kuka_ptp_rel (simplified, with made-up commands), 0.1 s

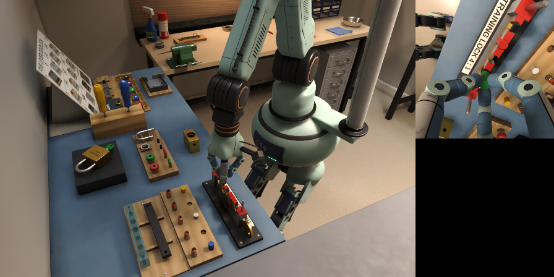R joints -17 12 121 -4 38 35, 368 113 103, 0 0 -100, 97 -26 0, 10, tips 0 -13 146, 11 7 146, -11 6 146. Torso joints 269. Base. Camera 757 540 684, -48 -62 -62, -79 62 -1

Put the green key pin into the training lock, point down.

PTP_REL {A1 0.02, A2 0.55, A3 0.16, A4 -0.06, A5 -0.70, A6 0.06}
GRIP(0.0)
